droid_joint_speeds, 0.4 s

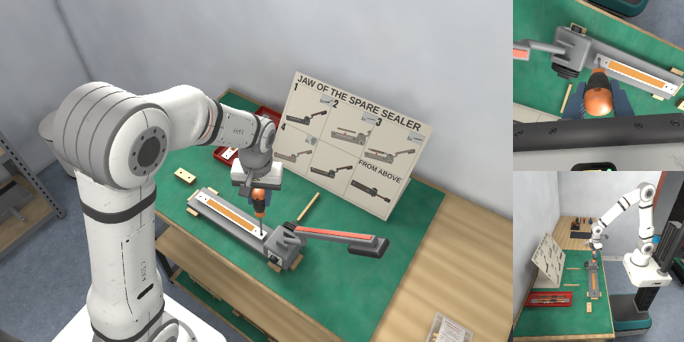R joints -3 12 125 -3 44 -19, 456 11 216, -2 -3 -100, -41 91 -2, 31. Torso joints 532. Base. Camera 31 -288 978, 51 36 -78, 55 -84 -3

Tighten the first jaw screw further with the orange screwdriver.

[-0.12, -0.10, -0.05, -0.01, 0.13, -0.39, 0.80, 0.000, 0.000, 0.000, 0.000]
